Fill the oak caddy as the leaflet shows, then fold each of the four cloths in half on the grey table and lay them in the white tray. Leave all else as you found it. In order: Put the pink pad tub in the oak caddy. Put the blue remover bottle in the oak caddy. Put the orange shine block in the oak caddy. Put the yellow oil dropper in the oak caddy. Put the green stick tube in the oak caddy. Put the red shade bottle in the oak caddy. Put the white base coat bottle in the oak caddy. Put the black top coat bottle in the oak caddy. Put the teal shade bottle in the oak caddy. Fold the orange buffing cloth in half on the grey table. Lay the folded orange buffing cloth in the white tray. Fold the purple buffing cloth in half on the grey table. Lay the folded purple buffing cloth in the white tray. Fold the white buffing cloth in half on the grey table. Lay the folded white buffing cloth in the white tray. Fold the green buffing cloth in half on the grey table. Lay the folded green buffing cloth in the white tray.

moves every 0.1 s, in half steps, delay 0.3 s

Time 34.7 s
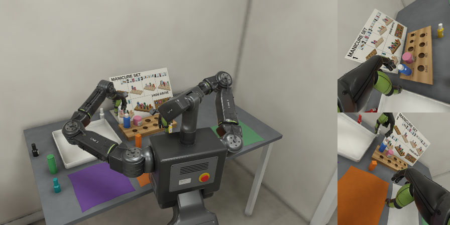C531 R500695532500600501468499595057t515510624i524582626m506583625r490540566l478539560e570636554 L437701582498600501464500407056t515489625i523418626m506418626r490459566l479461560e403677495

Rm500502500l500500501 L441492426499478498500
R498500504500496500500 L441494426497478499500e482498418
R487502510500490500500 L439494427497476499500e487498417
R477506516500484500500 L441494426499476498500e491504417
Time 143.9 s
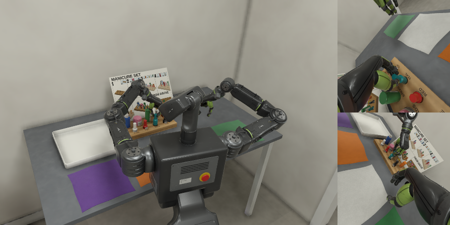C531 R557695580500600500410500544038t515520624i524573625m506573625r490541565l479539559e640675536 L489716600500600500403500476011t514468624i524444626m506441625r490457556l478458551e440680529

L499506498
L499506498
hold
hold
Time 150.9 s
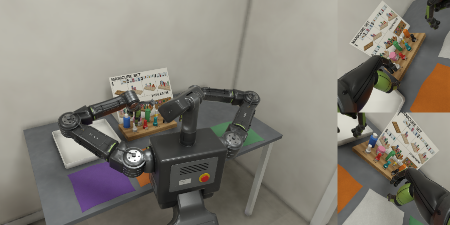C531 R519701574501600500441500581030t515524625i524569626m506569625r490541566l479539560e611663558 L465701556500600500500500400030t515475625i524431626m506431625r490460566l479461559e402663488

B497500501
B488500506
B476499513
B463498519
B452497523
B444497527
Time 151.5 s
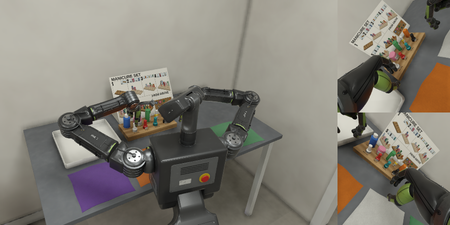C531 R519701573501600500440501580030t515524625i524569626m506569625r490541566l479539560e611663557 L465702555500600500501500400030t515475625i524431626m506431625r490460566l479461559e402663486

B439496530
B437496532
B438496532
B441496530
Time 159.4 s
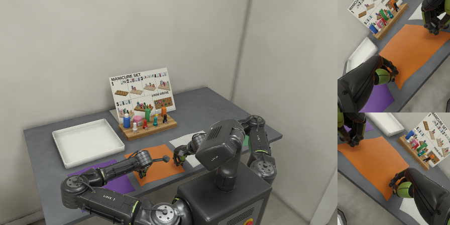C531 R522732511500600500435500576000t514558619i524557624m504541620r490543556l478542551e610677521 L480734488500600500522500402000t515445621i524442625m504458620r490458556l478459551e428678411

Rr500498504l501499504 Lt498507501i500502500m500493505r500499498
Rr500498504l501499504 Lr500500501l501501501
Rt498491502i500501500m500508504l500500501 Lt499506501i499501500m499492505l500501501
R499498505t497482504i501506501m500516505r500500502l500500502 L498498504t498514503i500494501m500484506r500501504l500500503
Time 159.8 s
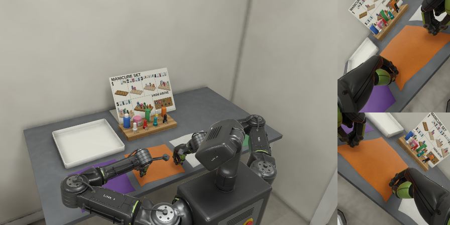C531 R522730512500600500435500576000t517554619i525560625m505542620r490543555l478542550e610676521 L479732488500600500522500402000t517447621i524442625m505459620r490457555l478457550e428678411

R497498511t497467505i501517502m500527506r500498503l500500503 L494498510t498530504i502483501m500471506r500502507l501503504
R494498517500502500500t497460503i500523501m500535503r500497504l501498505e497492499 L491498517500498500500t498538502i500478500m499463503r500502508l501502505
R492498523t499470500i499519499m500523500r500498504 L490498519t499530500i499479499m500476500l501502506e503496510
R491500524500502500500t500484499m501516499r500500502l500499503 L490498522t500516499m501485499r500501503e503494510
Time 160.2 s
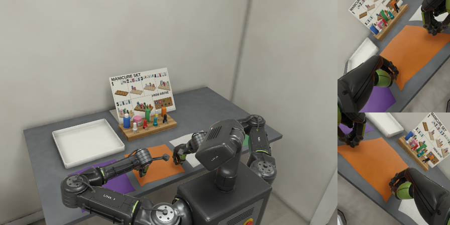C531 R522730512500600500435500576000t517548621i525562626m505548623r490542559l478541553e610676521 L479732489500600500522500402000t517453622i524441626m505453624r490457557l477458551e428678411

R491498524500502500500i499503499r500501501 L491498524501498502500m501494499r500500502l501501503e506494515
R492500523500502500500r500501501l500500501 L490500522
R492496523t501500501r500501502 L488496523500498500500m501499499r500500501l500500501
R491498524500502500500 L490496522t500500501
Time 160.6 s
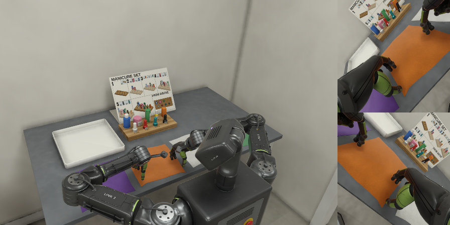C531 R520730517500600500436500577059t514509624i525585626m505582626r490539564l479539558e610675521 L477732493500600500523500403059t515491624i524416626m505418626r490460565l478461558e429677413

R491500524 L490498522500498500500
R491500524500502500500 L488498523
R492498523 L488498523
R492498523501502502500 L490498522501498502500
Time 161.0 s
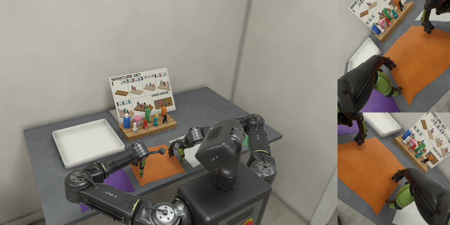C531 R518730522500600500437500577063t515508624i524586626m506586625r490540566l479539559e609676521 L474732498500600500524500403063t515492624i524414626m506415625r490460566l479461559e430677416

R492500523 L489500520
R491506521500502500500 L489504520502498499500
R490510519 L490508519502498499500
R492512514 L494512513
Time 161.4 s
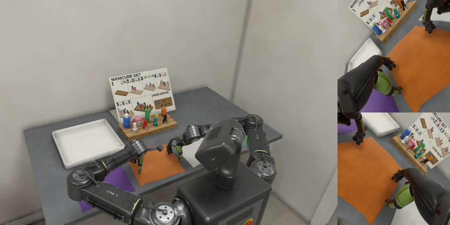C531 R516730528500600500438500578063t515508625i524586626m506586625r490540566l479539559e608676522 L472732504500600500526500403062t515492625i524414626m506415625r490460566l478461560e431678419

R496514509 L495514507
R499512505 L496512505
R499508503 L498508504
hold
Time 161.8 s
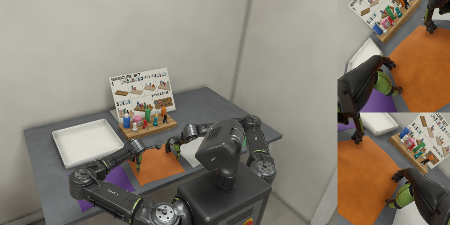C531 R514733532500600499438500579063t515508625i524586626m506586625r490540566l479539559e606678522 L469734508500600500527500404062t515492625i524414626m506415625r490460566l478461560e432679421

hold
hold
R501500497 L501502497
R499504498 L501506497
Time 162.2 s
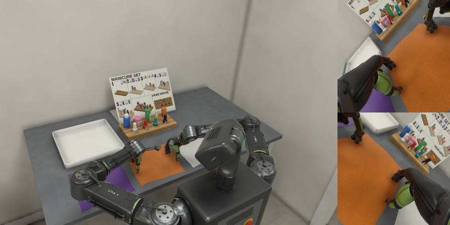C531 R513735533500600500438500579063t515508625i524586626m506586625r490540566l479539559e606679522 L469737509500600500527500404062t515492625i524414626m506415625r490460566l478461560e432680421

R499508498 L501508497
R502506499 L502506499
L502504499
hold
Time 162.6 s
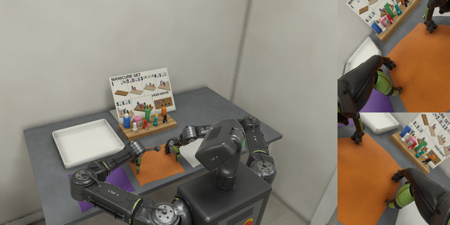C531 R513736533500600500438500579063t515508625i524586626m506586625r490540566l479539559e606679522 L469738509500600500527500404062t515492625i524414626m506415625r490460566l478461560e432681421

R501504497 Lm500501500
Lt500495500i499502500m500503500r500500499l501500499
Rt500505500i500496500m500494501 Lt501490499i499504499m500505499r500500497l501500497
Rt500511500i500490500m500488501 L499500498t501484499i499508500m500508499
R503502498t500511500i500490500m500488500 L499502498t501482498i500509500m500509499r500500497l501500497
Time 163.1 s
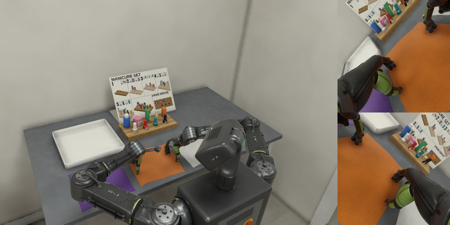C531 R513736533499600500438499579063t515508625i524586626m506585625r490540566l479539559e606680522 L469738509500600500527500404062t515492625i524414626m506415625r490460566l478461559e432682422

Rt500506500m500499499 Lt501484498i500509500m500509499r500500497l501500498
R502504496t500506499i499497499m500495498r500500499 Lt501485498i500509499m500509499l500500498
Rt500503500i500495500m500494500r499500500 Lt501489498i499510499m500508499r500500497l500500498
Rt500503500m500496501 Lt500492498i499510498m500508499l500500498
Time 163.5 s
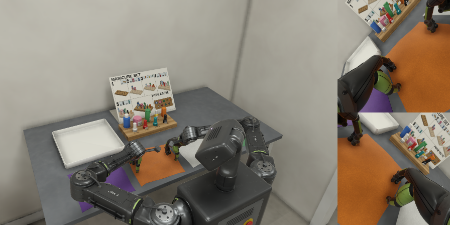C531 R513736533499600501438499579047t515517625i524577626m506580626r490540566l479539559e606680522 L469738509500600500527500404045t515482624i523422626m506423624r490460563l479461556e432682421

Rm500496500 L501500497t499510502i500501500m500497502r500500502l500499504
Rt500505499i499497499
Rt501511497i499494498m500493498r501500498l501500498 Li501497501r500500503l500500505
Rt501516496i499491498m500492498r501500497 Lt499507501m500497501r500500502
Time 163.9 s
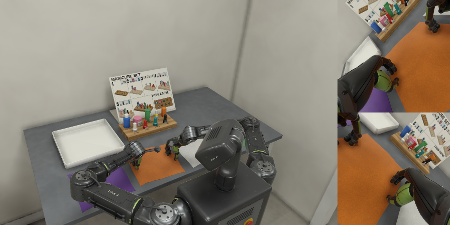C531 R513736533499600500438499579038t515521625i524573626m506576626r489540566l478539559e606680522 L469739509500600501527501404017t516465621i523431624m506435623r490460560l479461554e432682421

Rt501511498i499494499l501500497 Lt499506501i501498501m500497501r500500502
R502498499500500500500t499491502i500504501m500501501r500500502l500500502 L502498499t499506501r500500502
Ri501506501m500504502r500500502l500500502 Lm500497501
Ri501507501 Lt499505501r500499501
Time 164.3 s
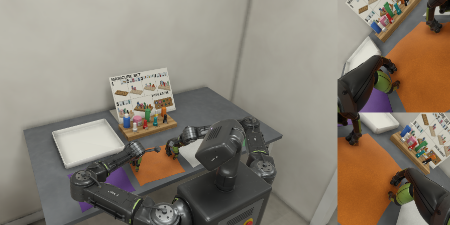C531 R513736533500600500438500579019t516534622i523566624m506569624r490540564l479539558e606680522 L469739509500600500527501404030t515475624i524429625m506430625r490460564l479461559e432682421

Ri501506501r500500501
Lt500503501i500499500
Rt500498501m500503501 Li500500499
R500496500 L499496498
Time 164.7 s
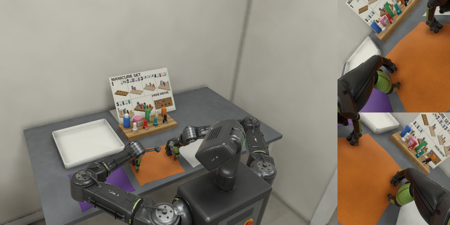C531 R513736533500600500438500579032t515524624i524571625m506570625r490540565l479539559e606680522 L469738509500600500527500404035t515478624i524428626m506428626r490460565l479461559e432682421

R500490500m500503501 L499490498m500499500
R499488498i500501501 L501488497m500500499
Rt500501500i500498500m500500499 L502490499t500499499m500501499
Rm500499499 Lt500497499
Ri500498499
hold
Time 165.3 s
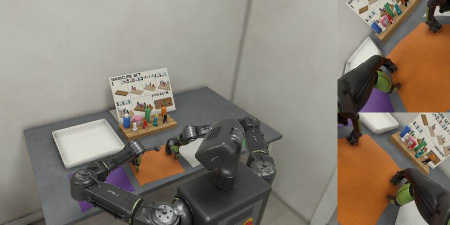C531 R513735533500600500438500579037t515521625i524574626m506573626r490540566l479539559e606679522 L469737509500600500527500404038t515481625i524428625m506427626r490460566l479461559e432681421

Lt500501500i500498501
L501498497t500509502i499489503m500494502r500502506l500501501
Lt500518502i498481502m499483502r499500526l502504514
Lt501527500i497473499m498475501r497469552l499488540
Lt501522498m498479500r496437547l493454546
